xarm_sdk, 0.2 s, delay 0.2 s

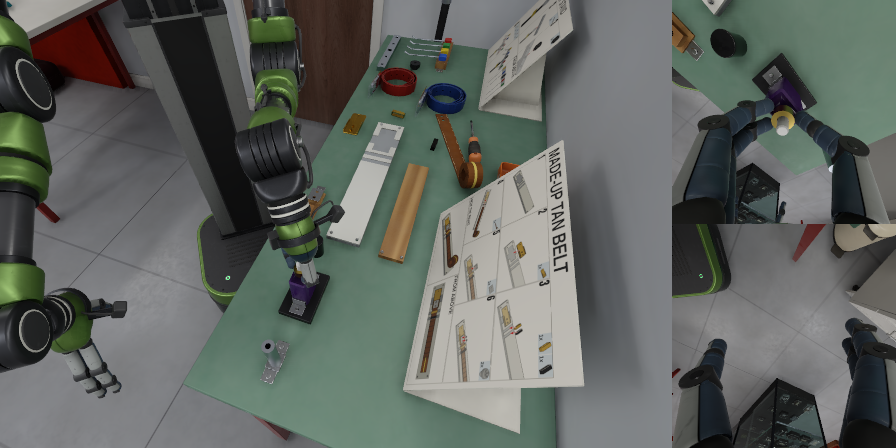R 635 -246 906, 0 0 -100, 100 0 0, 126, tips 0 -75 146, 12 74 147, -12 74 147. L 636 112 971, -4 -1 -100, 99 13 -4, 22, tips 0 20 145, 12 -19 146, -12 -18 146. Base. Camera 957 72 1507, -58 20 -79, 33 94 -1
right.set_servo_cartesian([634.9, -245.6, 905.9, -179.8, 0.0, 90.0])
right.set_gripper_position(850)
right.move_thumb(0.0, -74.8, 145.6)
right.move_index(11.5, 73.6, 146.7)
right.move_middle(-11.5, 73.6, 146.7)
left.set_servo_cartesian([636.5, 112.0, 971.3, -177.5, 0.1, 97.2])
left.set_gripper_position(150)
left.move_thumb(0.0, 20.3, 145.3)
left.move_index(11.5, -19.4, 146.4)
left.move_middle(-11.5, -18.5, 146.4)
base.move(0.0, 0.0, 0.0)

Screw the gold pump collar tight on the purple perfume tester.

right.set_servo_cartesian([635.1, -245.7, 905.8, -179.8, -0.1, 90.0])
left.set_servo_cartesian([636.6, 112.6, 971.0, -177.4, 0.1, 150.5])
left.set_gripper_position(182)
left.move_thumb(0.0, 21.9, 145.3)
left.move_index(11.5, -21.1, 146.4)
left.move_middle(-11.5, -22.1, 146.4)
base.move(0.1, 0.2, 0.0)
